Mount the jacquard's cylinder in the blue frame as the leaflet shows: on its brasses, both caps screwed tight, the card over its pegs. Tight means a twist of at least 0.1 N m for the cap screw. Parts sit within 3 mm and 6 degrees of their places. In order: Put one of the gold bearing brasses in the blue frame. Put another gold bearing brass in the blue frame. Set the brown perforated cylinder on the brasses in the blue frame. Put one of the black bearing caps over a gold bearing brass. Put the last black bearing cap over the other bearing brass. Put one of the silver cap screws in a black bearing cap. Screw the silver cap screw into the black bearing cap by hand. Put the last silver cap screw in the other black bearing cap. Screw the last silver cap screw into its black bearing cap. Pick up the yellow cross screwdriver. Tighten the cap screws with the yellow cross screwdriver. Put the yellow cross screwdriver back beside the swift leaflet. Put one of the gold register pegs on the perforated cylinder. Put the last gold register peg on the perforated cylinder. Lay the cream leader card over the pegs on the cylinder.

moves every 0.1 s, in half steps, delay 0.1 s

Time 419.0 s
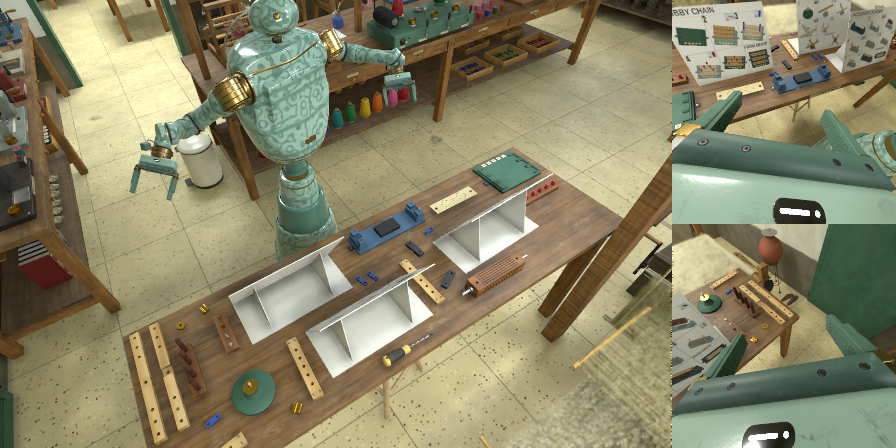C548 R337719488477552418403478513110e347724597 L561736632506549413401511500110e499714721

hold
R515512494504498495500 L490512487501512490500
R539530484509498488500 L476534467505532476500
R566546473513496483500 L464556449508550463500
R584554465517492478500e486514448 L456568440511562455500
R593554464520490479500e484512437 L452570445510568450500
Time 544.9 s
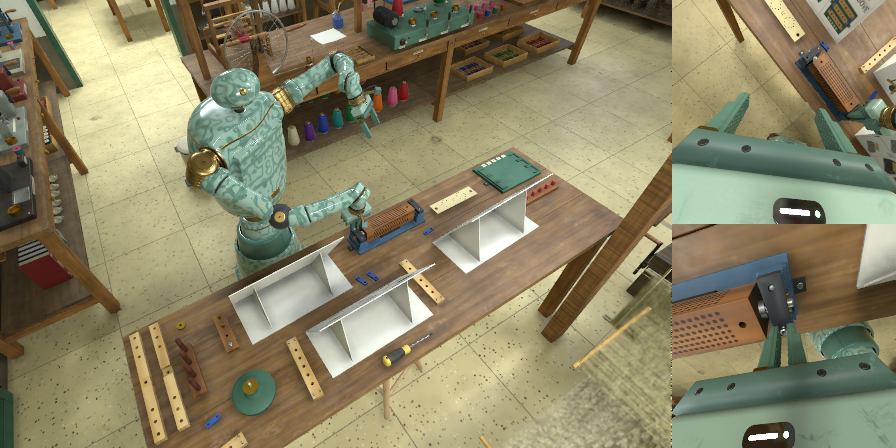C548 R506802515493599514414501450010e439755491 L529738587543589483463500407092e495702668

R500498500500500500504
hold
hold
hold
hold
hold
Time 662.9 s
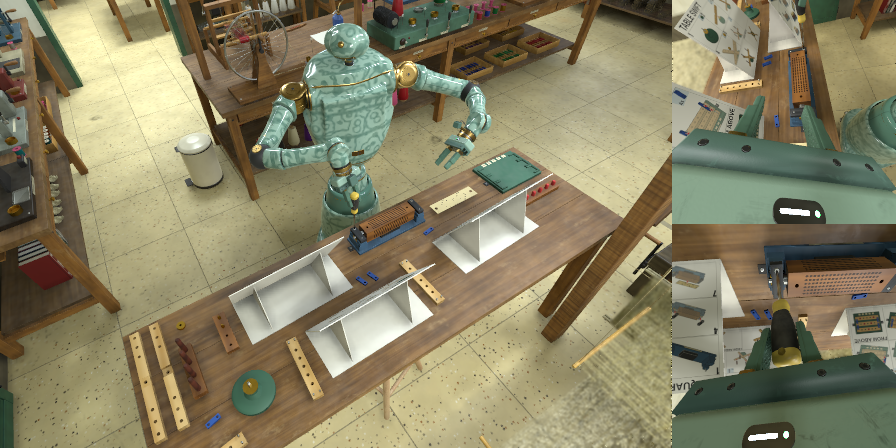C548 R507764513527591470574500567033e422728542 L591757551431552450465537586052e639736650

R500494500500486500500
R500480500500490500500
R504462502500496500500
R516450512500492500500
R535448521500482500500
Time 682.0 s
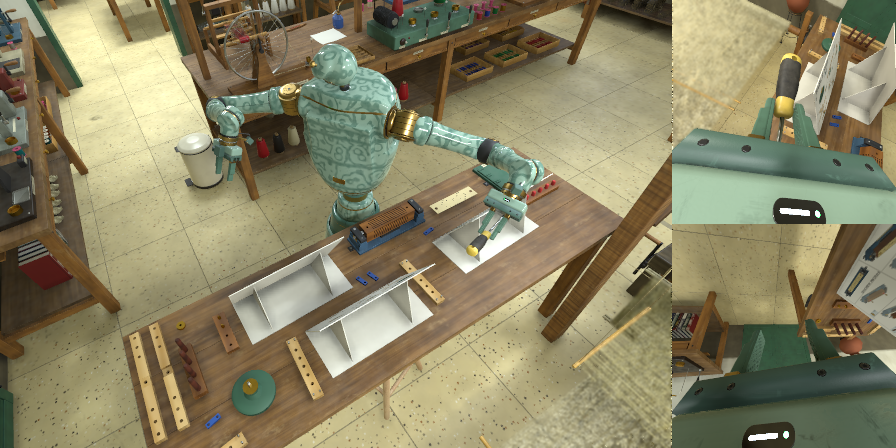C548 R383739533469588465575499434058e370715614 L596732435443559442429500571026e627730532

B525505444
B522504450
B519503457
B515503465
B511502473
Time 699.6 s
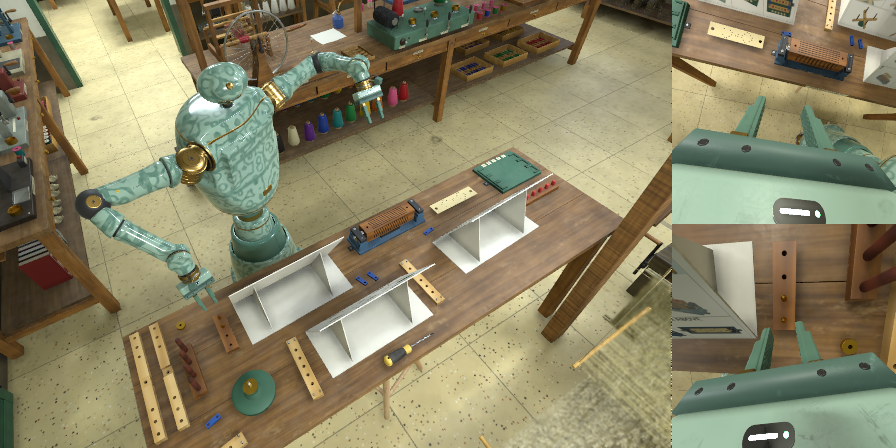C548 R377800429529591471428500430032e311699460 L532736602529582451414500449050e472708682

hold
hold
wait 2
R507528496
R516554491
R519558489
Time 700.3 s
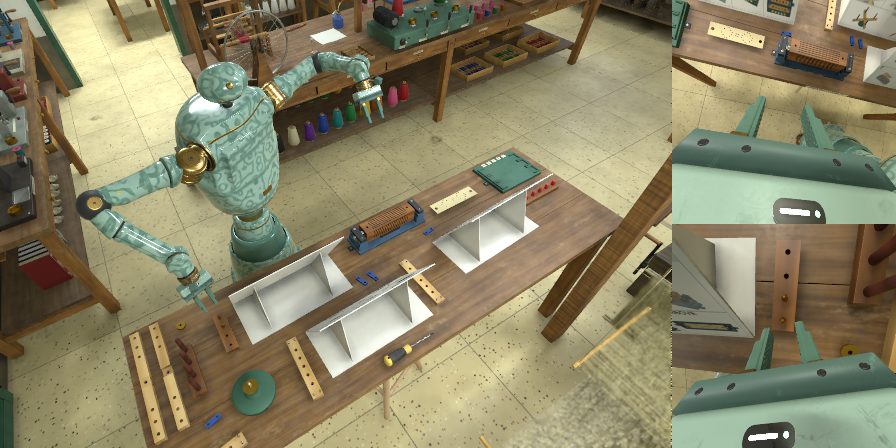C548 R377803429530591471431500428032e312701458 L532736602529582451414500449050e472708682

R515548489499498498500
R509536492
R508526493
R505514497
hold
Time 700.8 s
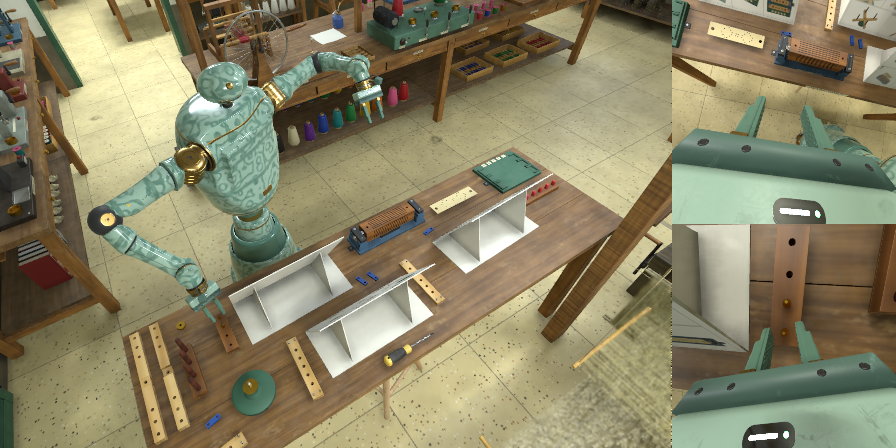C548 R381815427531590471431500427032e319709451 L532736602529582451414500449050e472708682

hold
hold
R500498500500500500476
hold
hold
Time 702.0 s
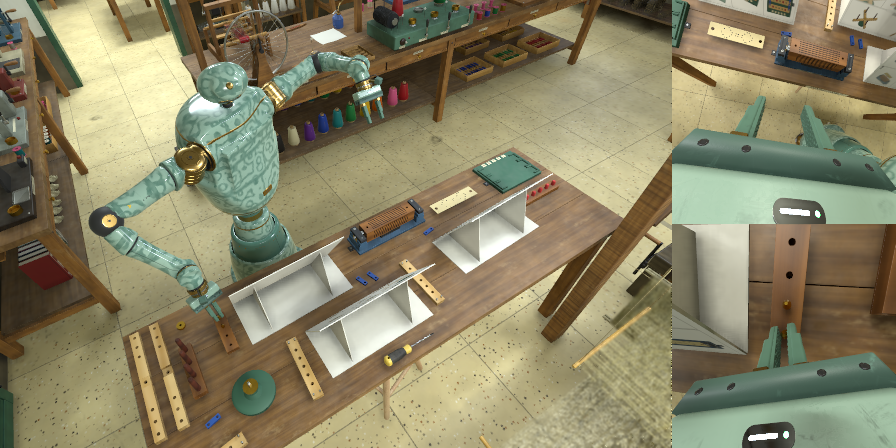C548 R381816426531590471431500427011e320710451 L532736602529582451414500449050e472708682

R500472500e483492515
R503452498
R511438496500498500500
R518424492500496500500
R530408487500492500500e480462521
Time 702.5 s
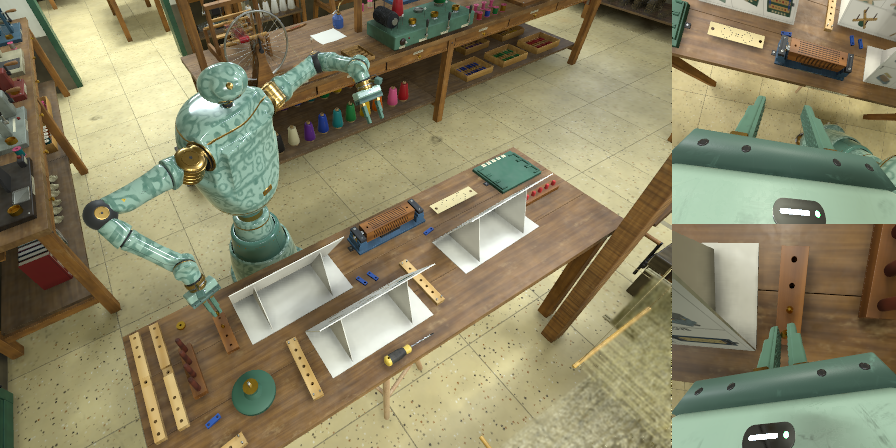C548 R382805426531590471432500427011e316706454 L532736602530582451414500449050e472708682

R533396485500490500500e483464522
R536392486500490500500e486468520
R536392486502492499500e491472517
R537392483502492499500e495478512
R538390485499490498500e498482508
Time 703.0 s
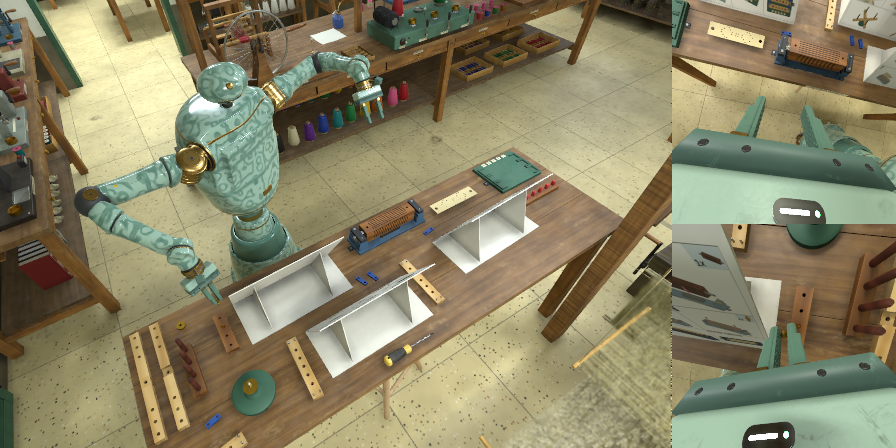C548 R391778423533591474438500422011e312697460 L532736602529582451414500449050e472708682

R542392489499490498500e503492498
R554400501500490500500e516500484
R568412514502488499500e529512469
R583432531502488499500e539526456
R592452546500488500500
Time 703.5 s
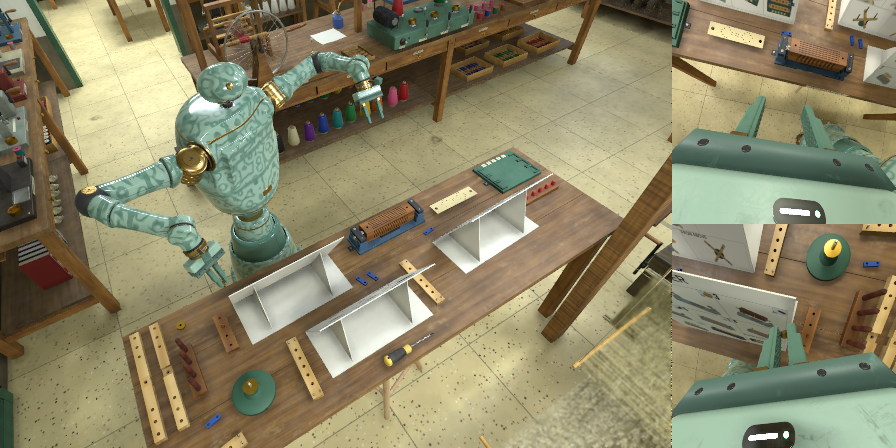C548 R404752423536591477446500416011e314695458 L532736602529582451414500449050e472708682

R596472557500490500500
R597488564500490500500
R598498568502490499500
R596500569500490500500
R596500569500490500500
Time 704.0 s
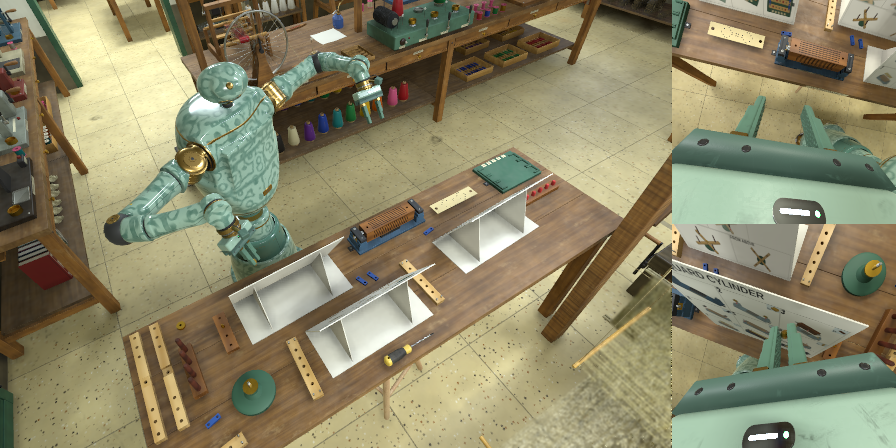C548 R428747439538591481455500411011e334710442 L532736602529582451414500449050e472708682

R596500569499490498500e631560475
R596500569499490498500
R594500570500490500500
R594500570500490500500
R593500568499490498500
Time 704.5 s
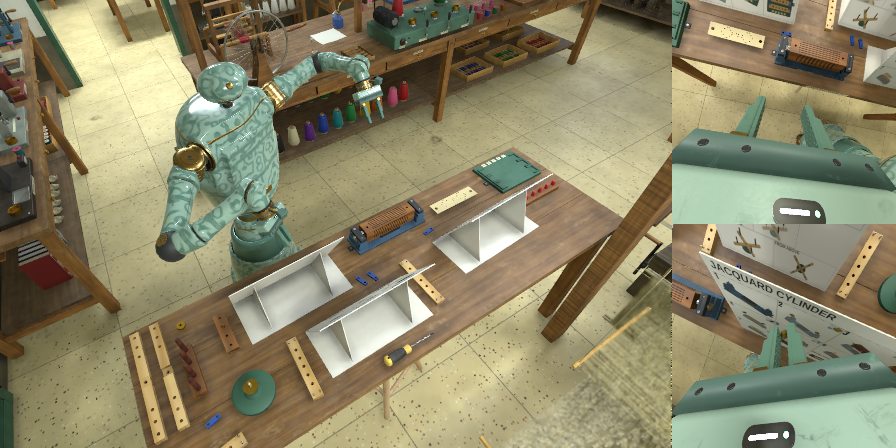C548 R453747457539591484463500407011e368725437 L532736602530582451414501449050e472708682

R572498555499492498500
R536498530
hold
R496500498
hold
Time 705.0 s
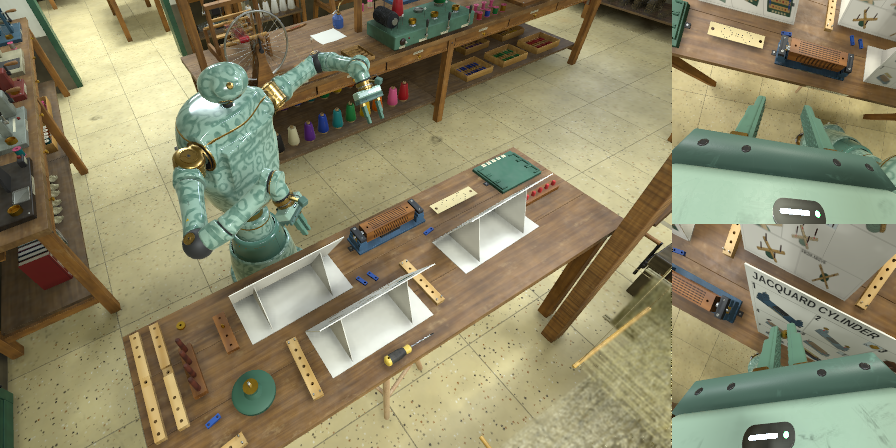C548 R465747466540590486467500406011e386726439 L532736602529582451414500449050e472708682

hold
R537500527500496500500
R575500553500492500500
R596500569500490500500
R597498571499490498500
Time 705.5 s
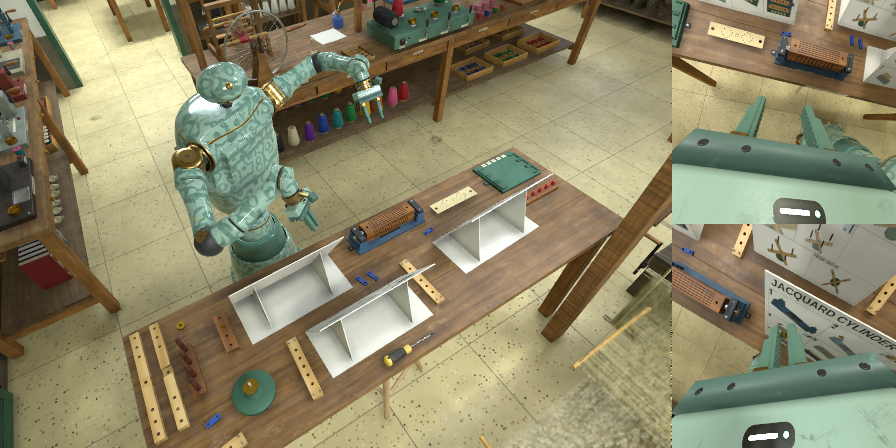C548 R475747473540591488470500405011e394727442 L532736602530582451414501449050e472708682

R591498569499490498500
R591498569499490498500e591506565
R594498570501490497500e586508572
R594500570500490496500
R594504570498490497500
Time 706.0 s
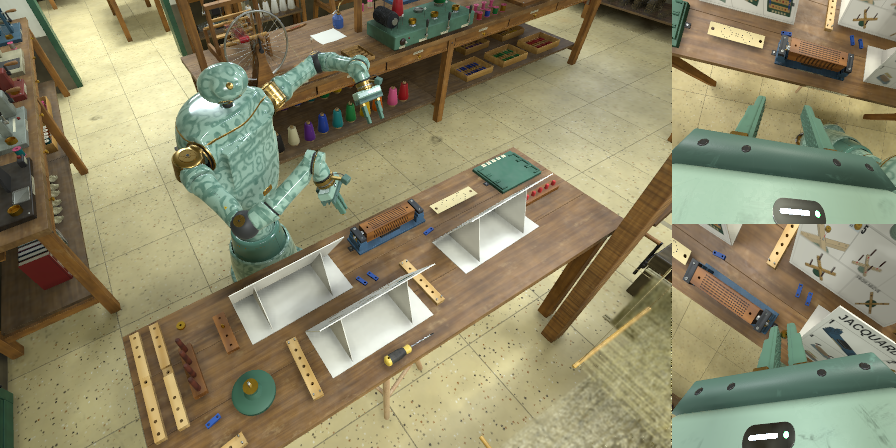C548 R499748491540591491478500402011e419727458 L533736602529582451414500449050e472708682

R590512570499490498500
R577534569501488497500
R562558563500486496500
R536584551500486496500
R513600541501486497500
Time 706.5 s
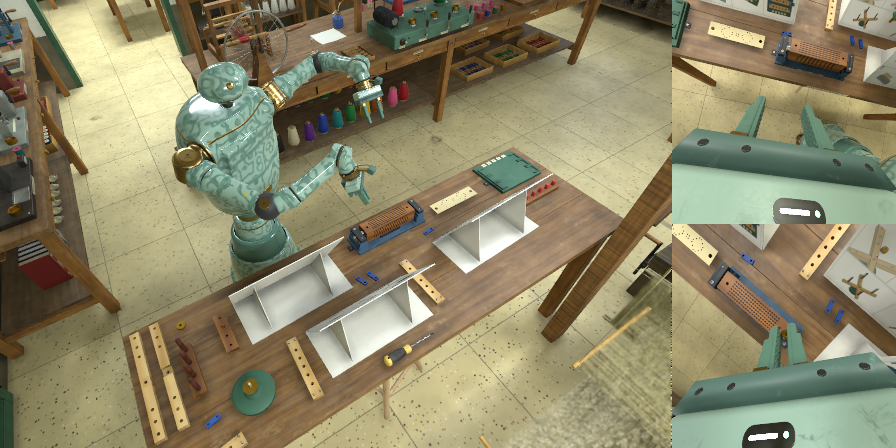C548 R519757508541591495489500401011e434729478 L533736602529582451414500449050e472708682

R492610530501488497500
R483612522499490498500
R480606517500490500500
R480594517500490500500
R484568512
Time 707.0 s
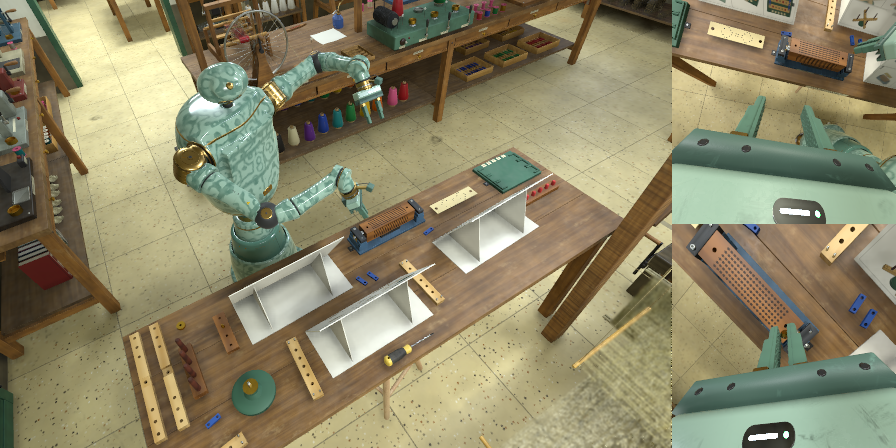C548 R517784515542591499498500400011e430744482 L532736602529582451414500449050e472708682

R491542508500496500500
R495518503
hold
hold
hold
hold
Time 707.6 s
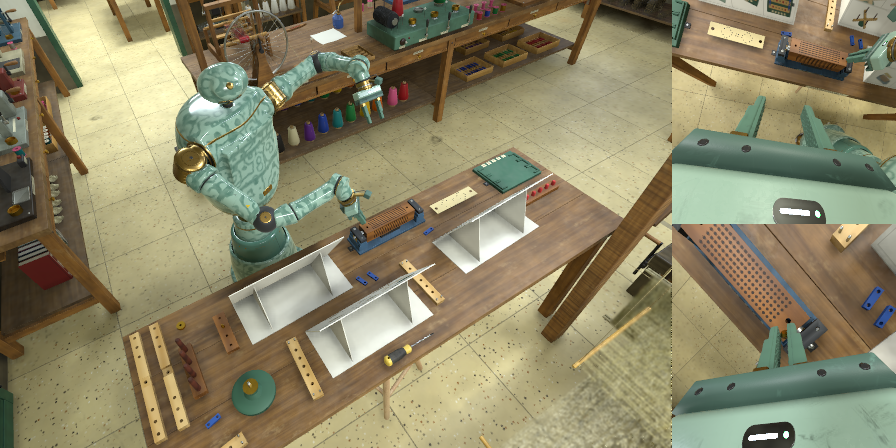C548 R515792516542591500501500400011e428749483 L532736602529582451414500449050e472708682

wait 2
R502500499
R505500497
R509500495502500499500
R510500497
R510500497
R510500497
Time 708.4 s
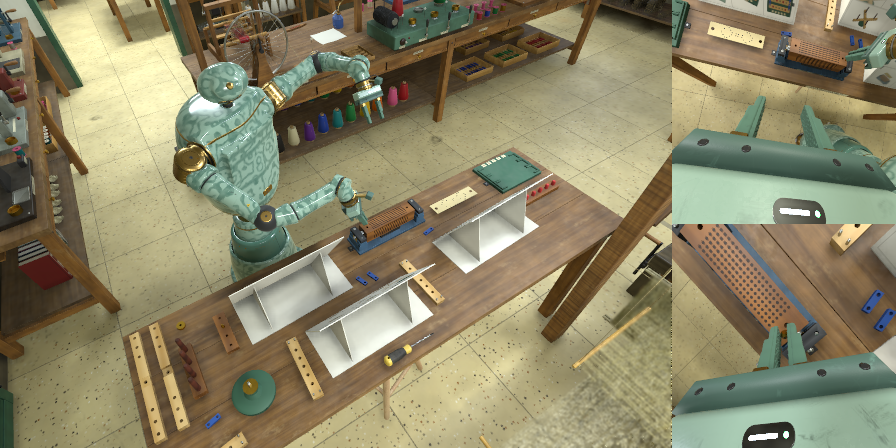C548 R517793515542591501501501400011e428748483 L532736602529582451414500449050e472708682

R509502495502502499500
R508502498
R507502496
R505504497
R502508499
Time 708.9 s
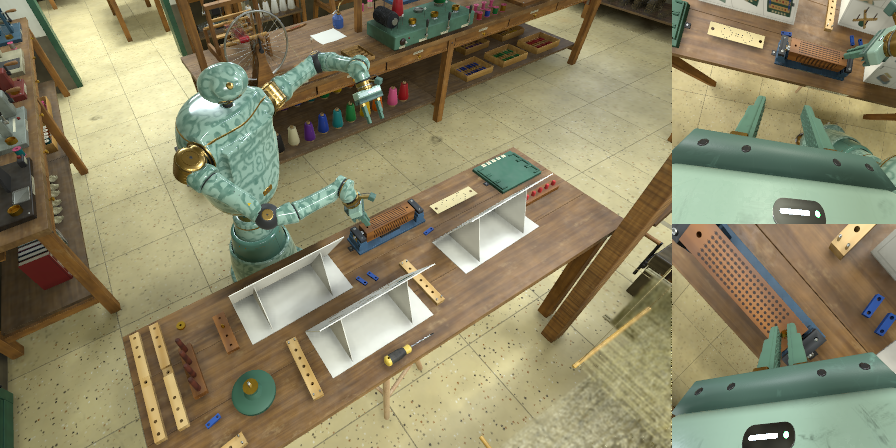C548 R520793514543590501500502400011e430748485 L532736602529582451414500449050e472708682

R498510501
R498510501
R500510500
R500510500
R498508501
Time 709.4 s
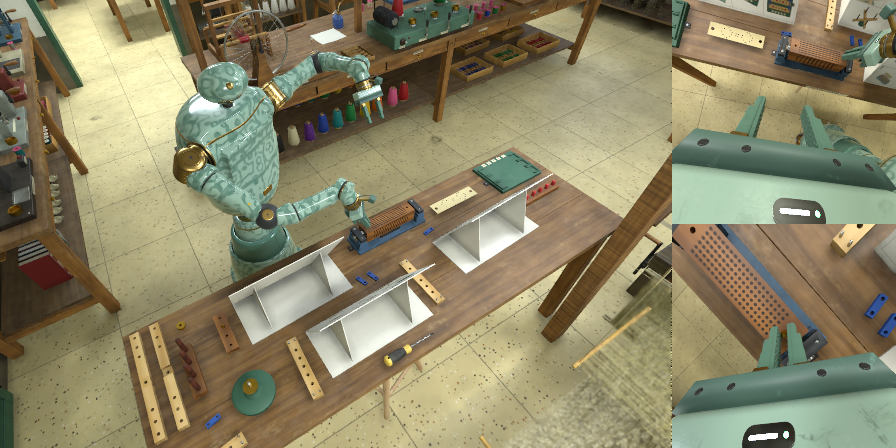C548 R520796514543590501500502400011e429748486 L532736602529582451414500449050e472708682

R498508501
R500510500
R500508500
R500498500
hold
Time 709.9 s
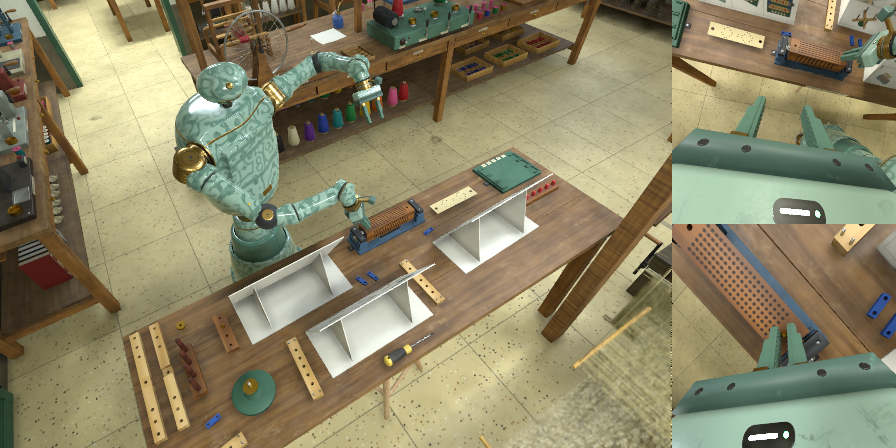C548 R520798514543590501500502400011e429749486 L532736602530582451414500449050e472708682

hold
hold
R498500501
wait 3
R500500500
R501500502
hold
hold
R504498502
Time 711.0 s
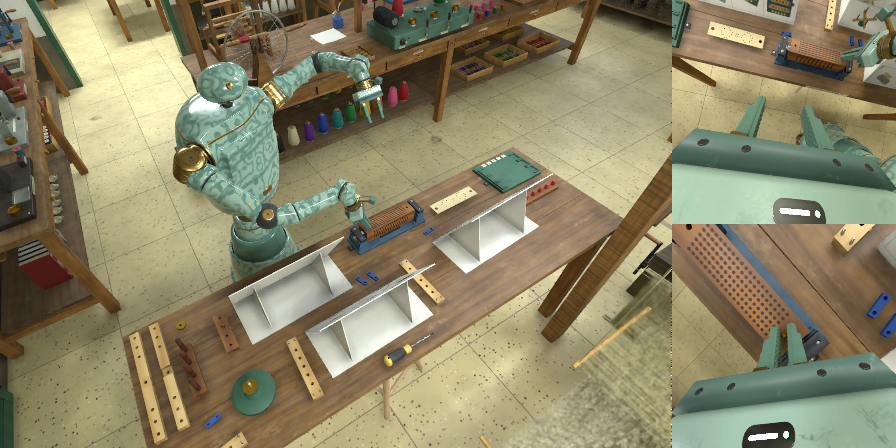C548 R520798514543590501500501400011e430749486 L532736602529582451414500449050e472708682

hold
hold
R503498501
hold
hold
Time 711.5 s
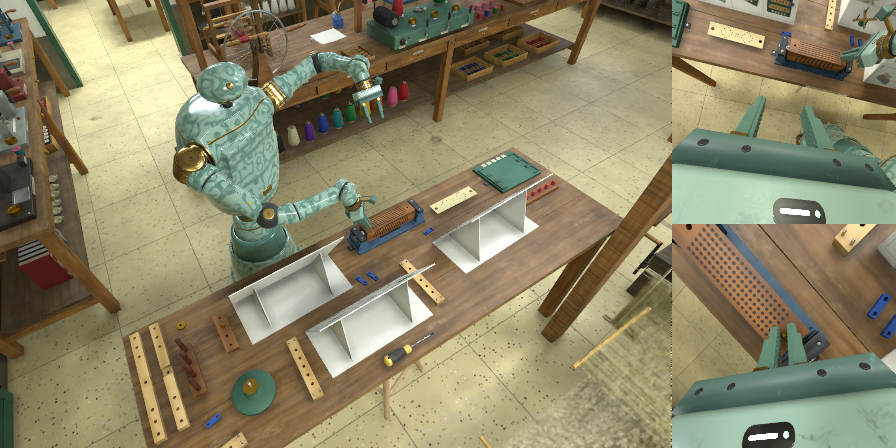C548 R521797515542591501500501400011e430749487 L532736602529582451414500449050e472708682

hold
R500500500500500500510
hold
R497500499
R497494499501500497508
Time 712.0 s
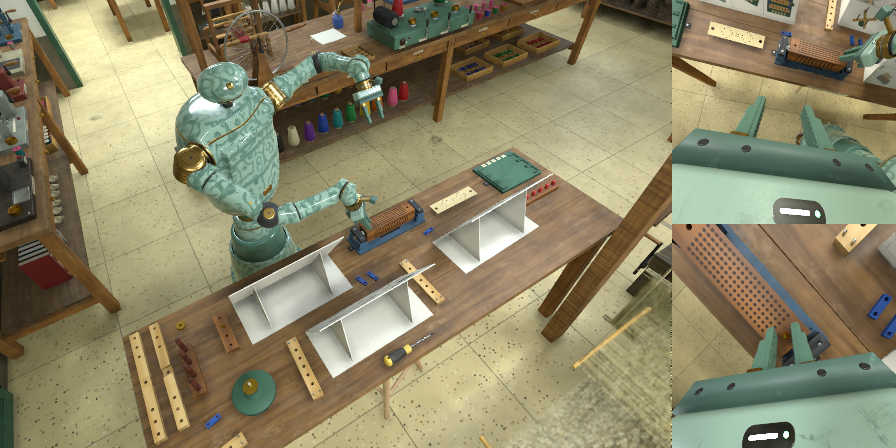C548 R521798515542591501500501400021e430748487 L533736602529582451414500449050e472708682

R492474498
R484452493500500500500
R469436479
R455432462
R445428453
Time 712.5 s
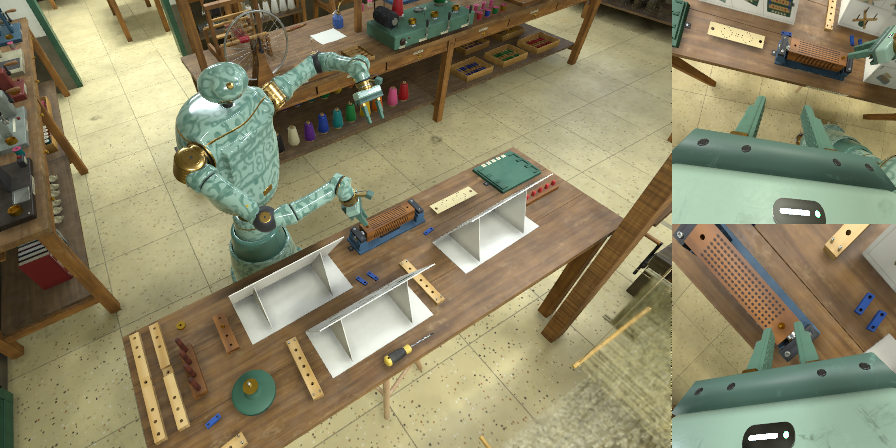C548 R516787512543590501500501400029e428747481 L533736602529582451414500449050e472708682

R443426450501500502500
R443426450
R441426451
R443424450
R442424448
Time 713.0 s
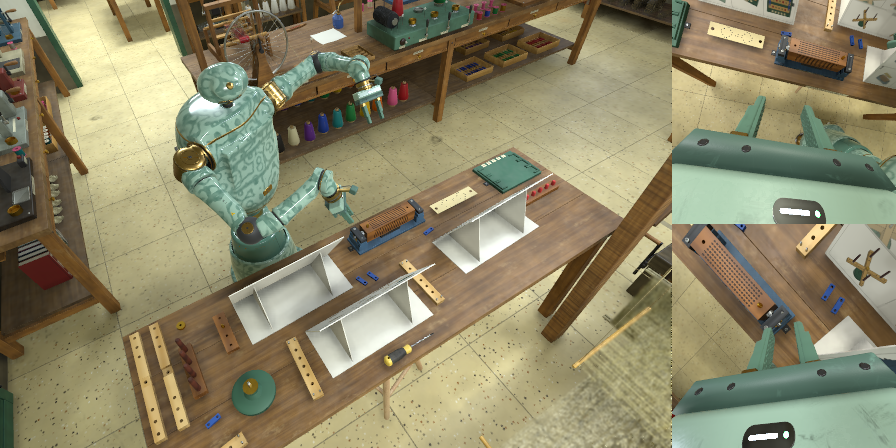C548 R501768499544590501500501400029e419742464 L533736602529582451414500449050e472708682

R442426448
R443428450
R446430455
R451436459501500502500
R464454470
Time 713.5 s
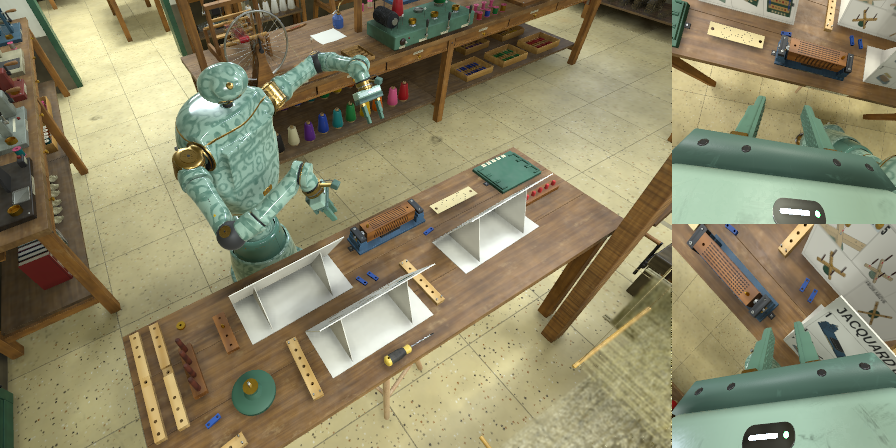C548 R487750487544590501500501400029e408731451 L532736602529582451414500449050e472708682

R479470480
R491486492501500502500
hold
hold
B500499499
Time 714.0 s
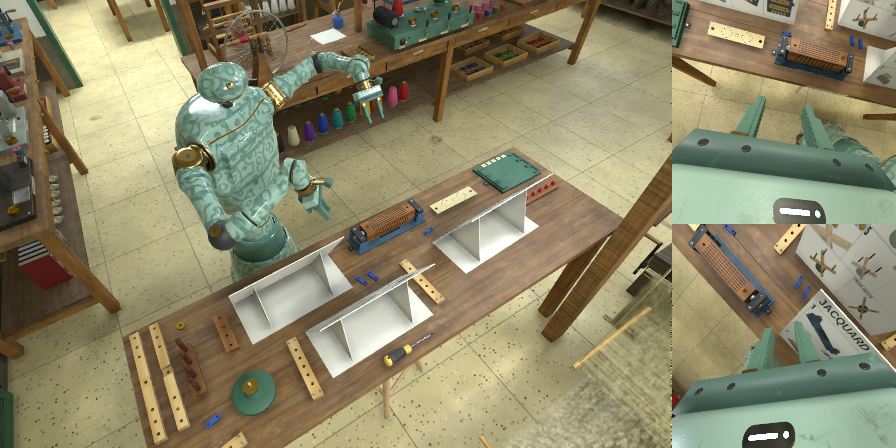C548 R483745483543590501500501400029e404726447 L532736602529582451414500449050e472708682

B499495492
B497487478
B495478462
B493470448
B491464437
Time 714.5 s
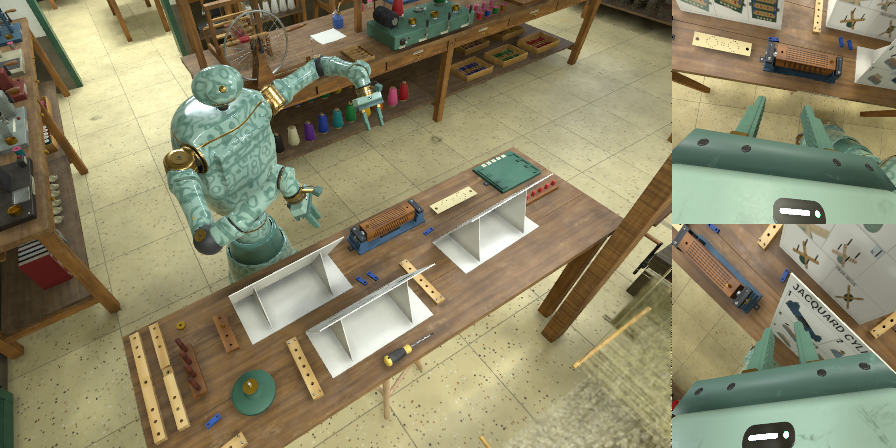C548 R471745471543590498492501400029e393726442 L530736585525582448410500456050e474708673

B490460430
B489458427
B489459427
B490461432
B492466442
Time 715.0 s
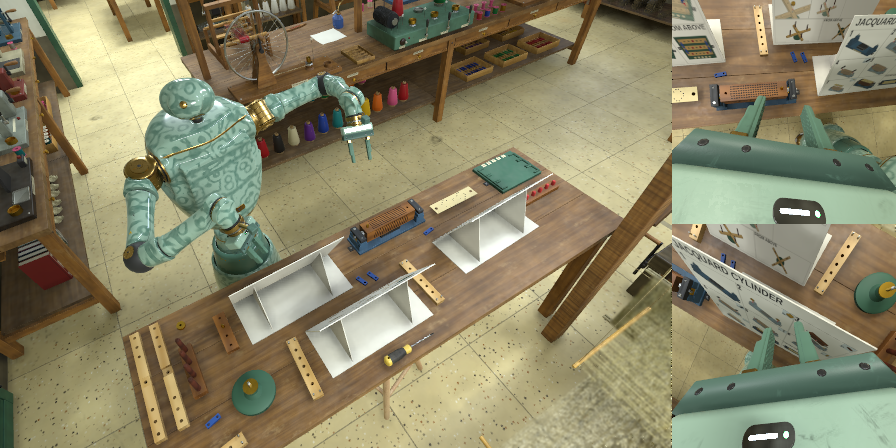C548 R426745437541590487468502405029e345726429 L512736533512582444402500480050e481708634

B494473455
R502498503 B496482469
B498491485
hold
hold
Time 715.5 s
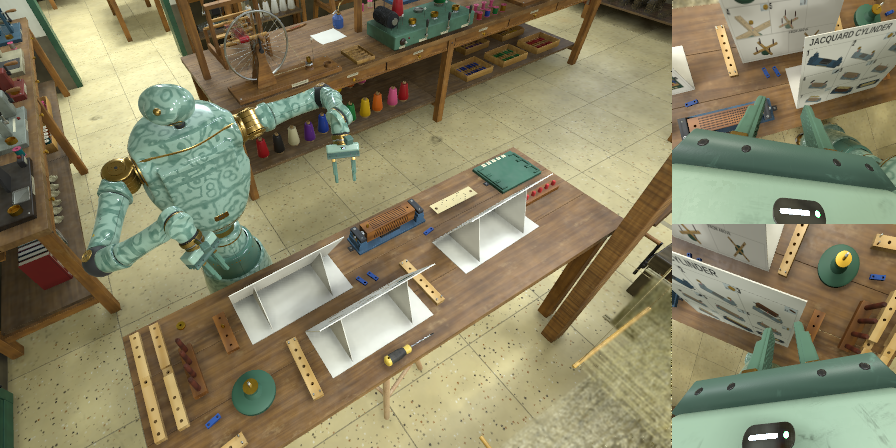C548 R402745425540590483457502410029e316726427 L499736511505582443400501492050e480708610

hold
hold
R482524497
R469550495499502498500
R460574491
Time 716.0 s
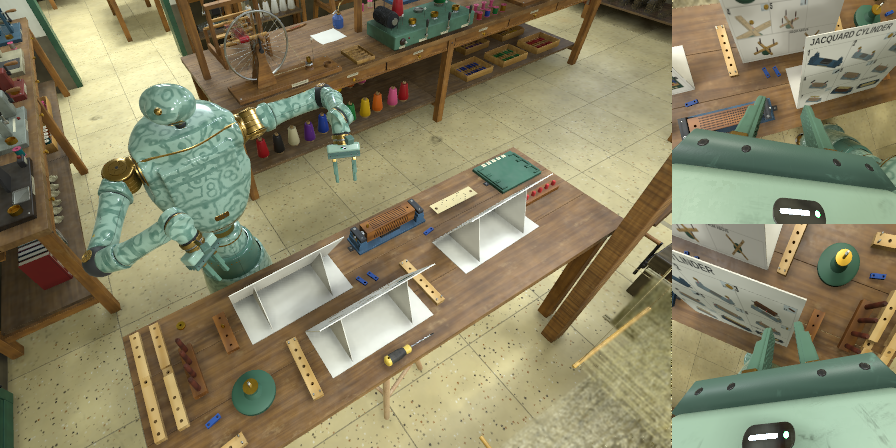C548 R401748425539590482457501410029e315727427 L499736511505582443400500492050e480708610

R455584489499504498500
R456590491499504498500
R459592494497504499500
R464596493497504499500
R468596493
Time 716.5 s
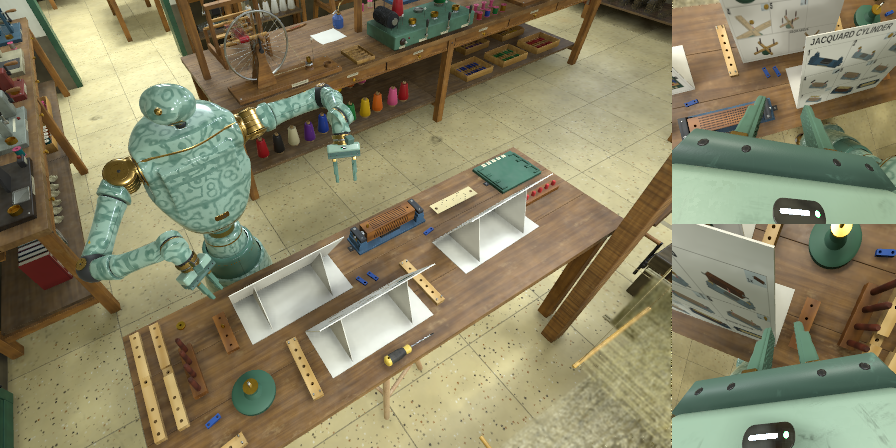C548 R391771423540589480454501411029e300741432 L499736511505582443400500492050e480708610

R471598494499502498500e460550535
R472598496498504497500
R475590496
R479578496497502499500
R485556497497502499500
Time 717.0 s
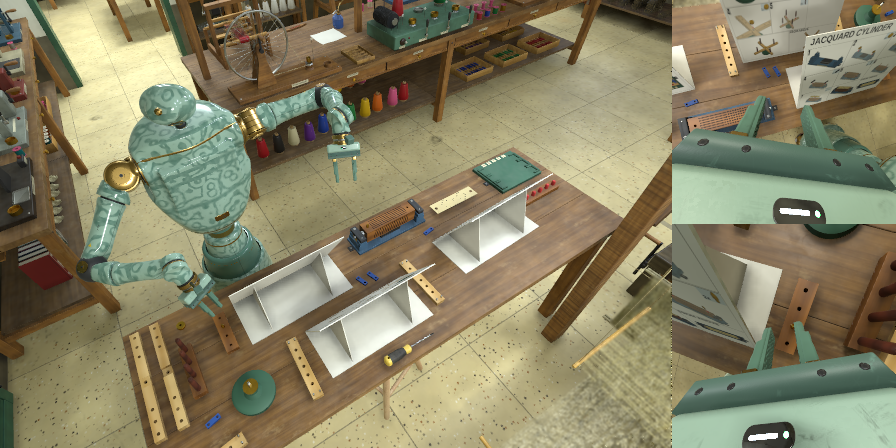C548 R384795421541589478451501413029e290752441 L499736511505582443400500492050e480708610

R491532501
R496514500
hold
hold
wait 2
R501524495
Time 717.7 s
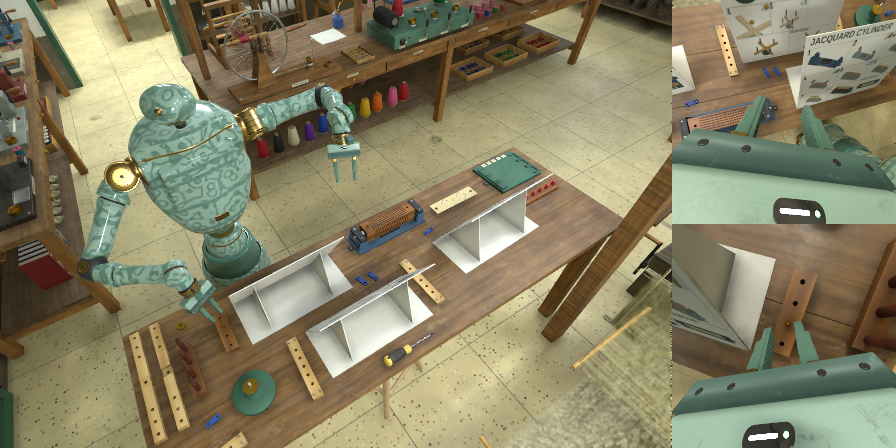C548 R382802420541588477450500413029e288755443 L499736511505582443400500492050e480708610

R504550491
R506556490500502500500
R508544493
R509534495
R509526495
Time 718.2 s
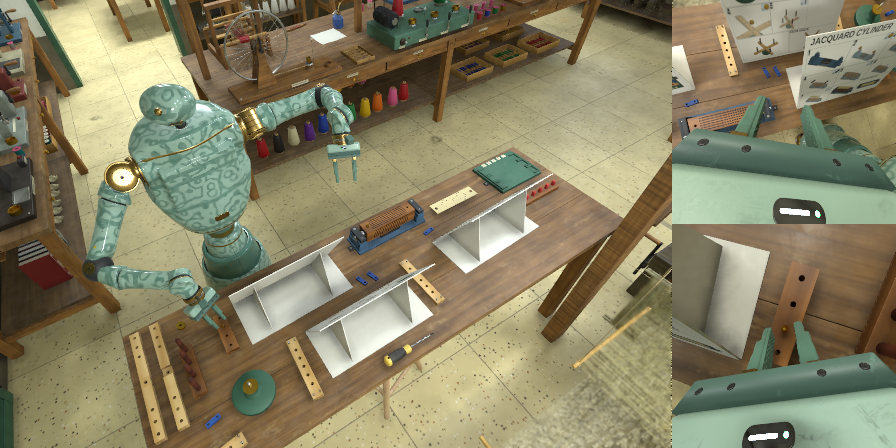C548 R384812418541588477450500414029e290759445 L499736511505582443400500492050e480708610

R505514497
R502504499
hold
R500498500500500500478
hold
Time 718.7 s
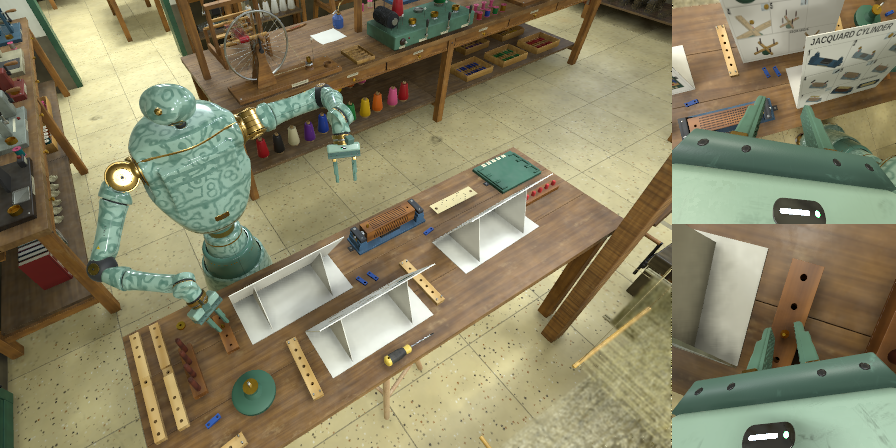C548 R385815418541588476450500414029e292760446 L499736511505582443400500492050e480708610

hold
hold
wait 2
R500482500
R500464500
R499450503500496500500
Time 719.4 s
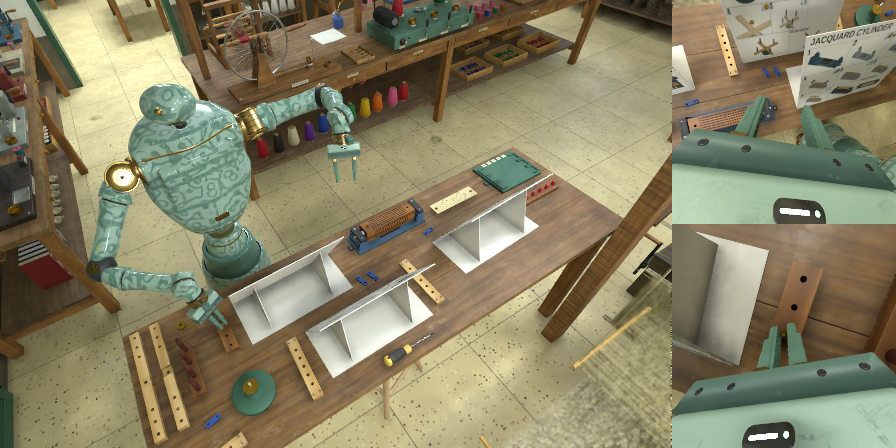C548 R385813417541588476450500414011e292760446 L499736511505582443400500492050e480708610

R499444510500490500500
R498426517500482500500
R496412525500476500500
R496404537502472499500e484462481
R495406547503470501500
